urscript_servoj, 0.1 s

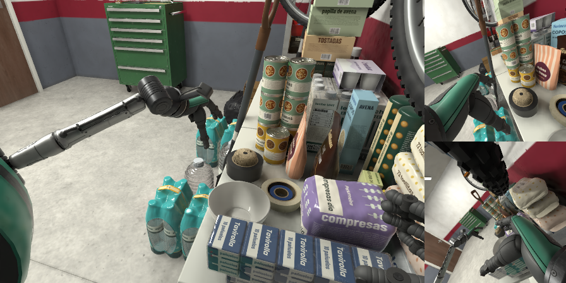R joints 47 21 -24 119 -101 53 -126, 509 67 299, -34 93 -11, 94 35 0, 96, tips 15 -12 123, 21 106 124, 4 106 125, -13 107 122, -28 104 102. L joints 0 60 35 112 39 -60 57, 570 541 176, 41 -6 -91, -68 -69 -26, 96, tips 15 12 123, 24 -105 124, 6 -106 125, -10 -40 66, -22 -39 60. Torso joints 68. Camera 279 3 507, 41 75 -52, 88 -48 0
servoj([0.8275, 0.3603, -0.4157, 2.0702, -1.7641, 0.9309, -2.1946]) # right
rq_move(0) # right
set_thumb([0.015, -0.012, 0.123]) # right
set_index([0.021, 0.106, 0.124]) # right
set_middle([0.004, 0.106, 0.125]) # right
set_ring([-0.013, 0.107, 0.122]) # right
set_little([-0.028, 0.104, 0.102]) # right
servoj([0.0056, 1.0547, 0.6125, 1.9524, 0.6723, -1.0410, 0.9935]) # left
rq_move(0) # left
set_thumb([0.015, 0.012, 0.123]) # left
set_index([0.024, -0.105, 0.124]) # left
set_middle([0.006, -0.106, 0.125]) # left
set_ring([-0.010, -0.040, 0.066]) # left
set_little([-0.022, -0.039, 0.060]) # left
set_torso([0.068])

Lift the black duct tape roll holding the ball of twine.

servoj([0.8251, 0.3601, -0.4157, 2.0677, -1.7612, 0.9302, -2.1992]) # right
servoj([0.1568, 1.2350, 0.3144, 1.8571, 0.6157, -1.0024, 1.1049]) # left
set_middle([0.005, -0.106, 0.125]) # left
set_little([-0.021, -0.039, 0.060]) # left
